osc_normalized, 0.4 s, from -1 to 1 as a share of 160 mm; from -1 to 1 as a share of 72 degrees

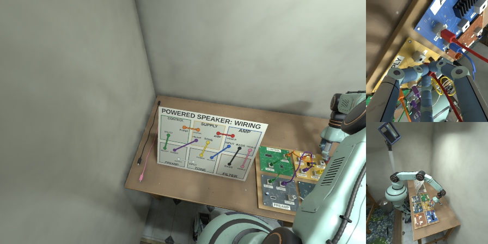R 402 -370 76, -62 -14 -77, -75 -16 64, 4, tips 0 -5 144, 11 5 146, -12 5 145. Base. Camera 37 224 754, 53 11 -84, 20 -98 0

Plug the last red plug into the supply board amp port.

[-0.005, -0.001, -0.056, 0.000, -0.002, 0.000, 0.97, 0.000, 0.000, 0.000, -0.007, 0.001, -0.003, 0.006, 0.000, 0.000, 0.000, 0.000, 0.000]
